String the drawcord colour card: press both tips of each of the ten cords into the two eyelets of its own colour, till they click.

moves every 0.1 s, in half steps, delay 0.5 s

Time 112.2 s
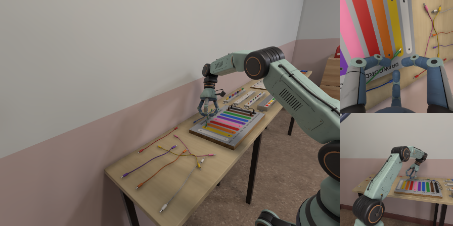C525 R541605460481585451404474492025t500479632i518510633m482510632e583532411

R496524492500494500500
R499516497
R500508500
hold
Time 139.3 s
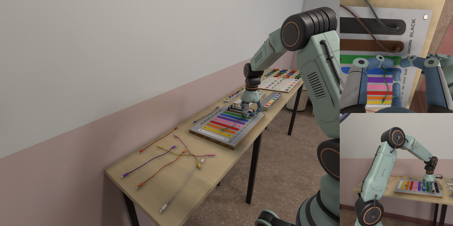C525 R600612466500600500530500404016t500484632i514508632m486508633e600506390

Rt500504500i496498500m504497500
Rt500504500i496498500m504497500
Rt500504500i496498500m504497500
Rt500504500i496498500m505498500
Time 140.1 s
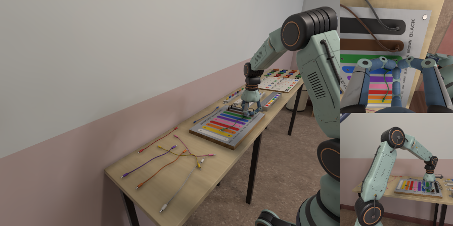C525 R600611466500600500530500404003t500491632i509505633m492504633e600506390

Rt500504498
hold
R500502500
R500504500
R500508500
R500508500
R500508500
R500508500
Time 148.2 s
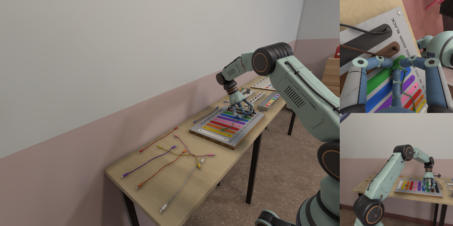C525 R598615470540585465475473407017t500483632i515508633m487508631e590529413

Rt500505500i496497500m503498501
Rt500505500i496497500m504497501
Rt500500499i496497500m499499500
Rt500499499i495498500
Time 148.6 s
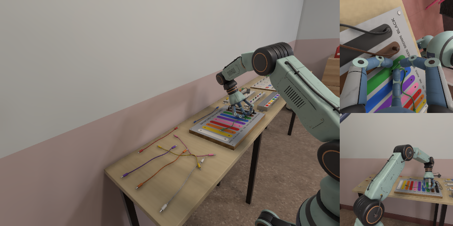C525 R598615470540585465475474407016t500484633i514508633m487508632e590529413

Rt500503498i498499498m503497498
Rt500506498i496498497m506495497
Rt500506497m506495496
Rt500506497i497498498m506495496
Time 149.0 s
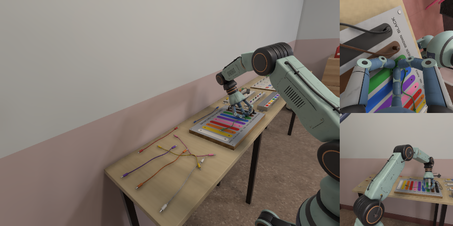C525 R598615470540585465475474407007t500489634i510505633m490507633e590529412

Rt500506496
Ri498499499
hold
hold
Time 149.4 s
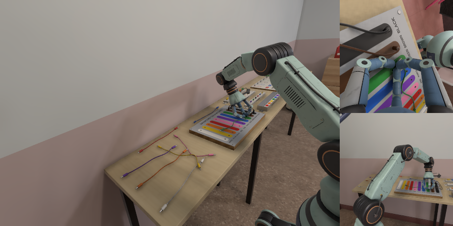C525 R598615470540585465475473407005t500488633i507504631m491507633e590529413

R502490501503512495500t500506496i497499499m506493495
R502482501508526491500t500508495i495498497m508492493
R502484501518552483500
R503490499525574476500t500509494m509491492
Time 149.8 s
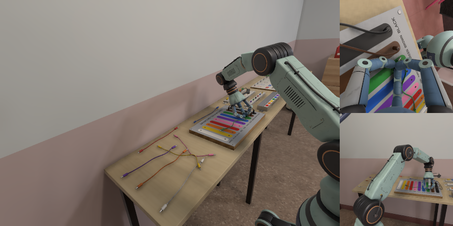C525 R598615470540585465475474407003t500489633i505503630m492508633e590529413

R503494499529584471500i495497497
R501494498525584469500
R500494500523584469500
R502496501524586468500
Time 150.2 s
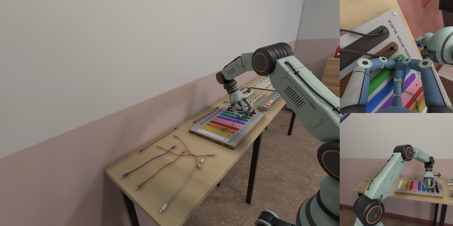C525 R598613470539585464466477409002t500489633i505503630m492508633e590529413

R503496499523586465500
R503496499519586464500
R503498499517586463500
R503498499516584461500
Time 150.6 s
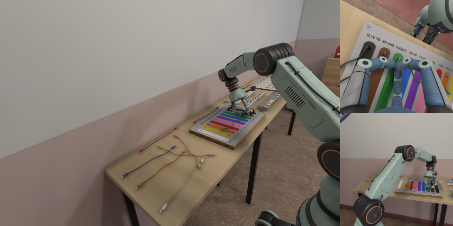C525 R598611469533585458414508450002t500489634i504502629m492508633e593531415

R504496498515584459500
R502496497515584459500
R504498498511584457500
R504498498509584458500
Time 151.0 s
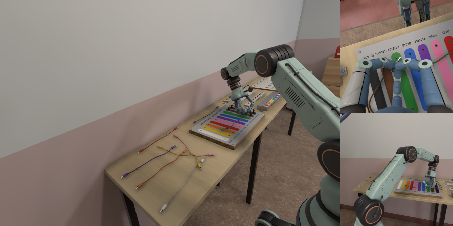C525 R598610469526584453406533506002t500489634i504502629m492508633e594532416

R503498499508584455500
R501496498508582455500
R504498498505582453500
R505498496503582452500
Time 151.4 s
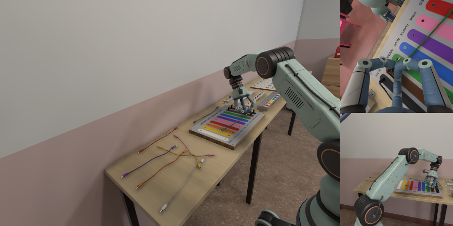C525 R599610469519583448441552562002t500489634i504502629m492508633e596534418

R505500496501580451500
R503498495500580450500
R505500496500580450500
R505500496498574453500
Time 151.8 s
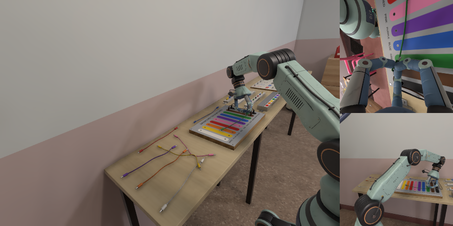C525 R599609468512581443508556582002t500489634i504502629m493508633e599536420

R502500497497546472500
R500500500499516490500
R500500500
hold
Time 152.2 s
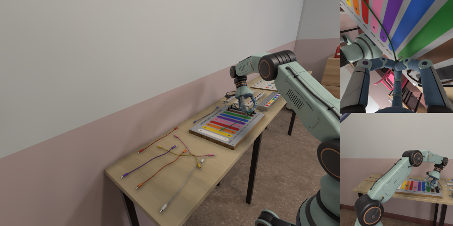C525 R600609467505579438571540557002t500489634i504502629m493508633e601538421

hold
hold
hold
hold
